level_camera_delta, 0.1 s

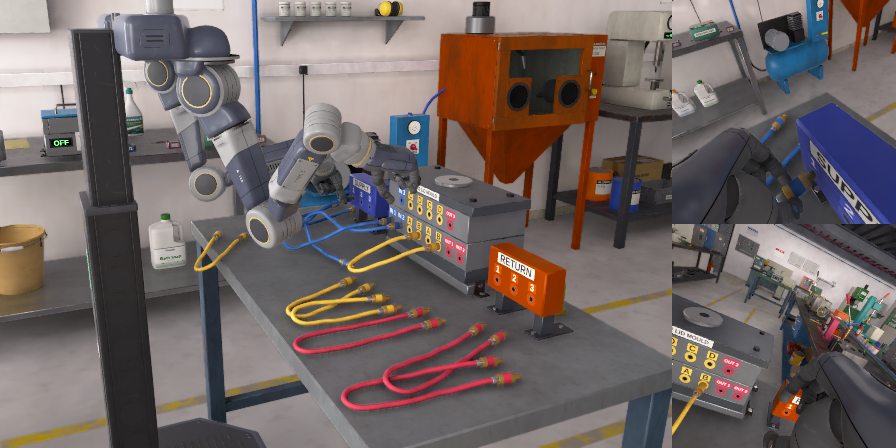R 129 339 1254, 26 91 33, 91 -35 23, 20, tips 15 23 124, 16 71 126, 6 44 74, -10 40 66, -21 39 59. L 18 517 1846, 41 90 11, 26 0 -97, 6, tips 17 -32 124, 16 -60 125, 7 -45 63, -10 -43 55, -22 -42 50. Base. Camera 1445, 0 31 95, 100 0 0

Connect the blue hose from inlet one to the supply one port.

R500500500500500500499t500501499i500500499m500500500l501500499 L502498502499498499494t499487496i502513496m500500500r500500500l501500501 B500500500
